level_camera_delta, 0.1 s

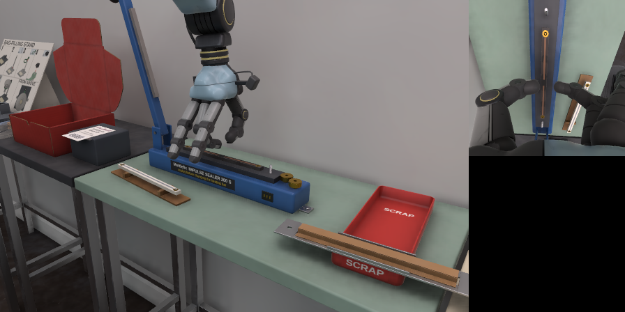R -24 280 829, 9 99 -4, -61 3 -79, 24, tips 0 -25 158, 30 124 157, 0 23 160, -30 125 157. Base. Camera 382, 0 35 94, 100 0 0

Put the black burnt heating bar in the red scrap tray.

R491523513499500504501t500499500i500500500m500499500r500500500 B500500500
